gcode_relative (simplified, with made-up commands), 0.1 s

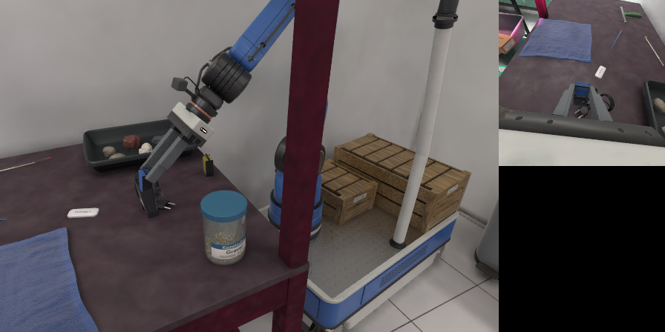R 850 27 114, 71 -9 -70, -14 -99 -1, 35. Camera 1099 723 528, -53 -69 -49, -80 60 1

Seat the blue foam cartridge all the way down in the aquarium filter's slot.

G91 G1 X0.0 Y0.0 Z-4.0 A0.0 B0.0 C0.0 S31.9
